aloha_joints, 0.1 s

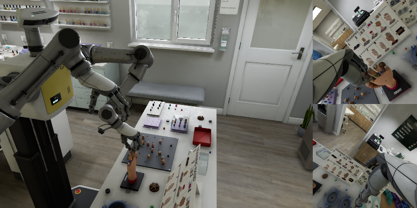R joints 70 75 -25 117 -100 102 -128, 515 -255 573, 0 0 -100, 100 0 0, 104, tips 9 -10 133, 25 112 135, 7 113 135, -11 113 131. L joints 96 23 -124 128 31 -82 141, 493 -5 198, 9 8 -99, -99 6 -8, 10, tips 16 -37 134, 24 -60 136, 6 -65 135, -11 -46 62. Torso joints 884. Base. Camera 811 -813 951, -20 85 -49, 97 24 1
[1.669, 0.400, -2.166, 2.238, 0.540, -1.424, 2.468, 0.09, 0.016, -0.037, 0.134, 0.024, -0.060, 0.136, 0.006, -0.065, 0.135, -0.011, -0.046, 0.062, 1.214, 1.309, -0.431, 2.044, -1.742, 1.782, -2.228, 1.00, 0.009, -0.010, 0.133, 0.025, 0.112, 0.135, 0.007, 0.113, 0.135, -0.011, 0.113, 0.131, 0.884, 0.000, 0.000, 0.000]

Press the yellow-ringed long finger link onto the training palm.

[1.672, 0.386, -2.152, 2.239, 0.545, -1.413, 2.460, 0.00, 0.017, -0.043, 0.132, 0.025, -0.054, 0.134, 0.006, -0.060, 0.133, -0.011, -0.046, 0.061, 1.207, 1.316, -0.425, 2.045, -1.737, 1.777, -2.232, 1.00, 0.009, -0.010, 0.133, 0.025, 0.112, 0.135, 0.007, 0.113, 0.135, -0.011, 0.113, 0.131, 0.883, 0.000, 0.000, 0.000]
